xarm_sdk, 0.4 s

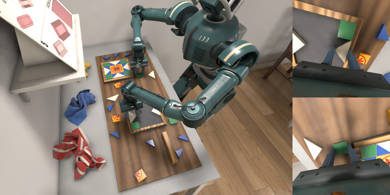R 332 -218 30, 0 1 -100, 98 -21 -1, 40. L 499 78 43, 0 1 -100, 99 -15 0, 39. Base. Camera 652 602 842, -26 -58 -77, -91 42 -1
right.set_servo_cartesian([331.6, -218.3, 30.0, -179.7, -0.3, 78.0])
right.set_gripper_position(307)
left.set_servo_cartesian([499.5, 78.1, 43.4, -179.9, -0.4, 81.2])
left.set_gripper_position(304)
base.move(0.0, 0.0, 0.0)

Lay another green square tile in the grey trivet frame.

right.set_servo_cartesian([331.7, -218.3, 30.1, -179.7, -0.2, 78.1])
right.set_gripper_position(231)
left.set_servo_cartesian([499.5, 78.1, 43.6, -179.9, -0.4, 81.2])
left.set_gripper_position(420)
base.move(-0.1, -0.1, 0.0)
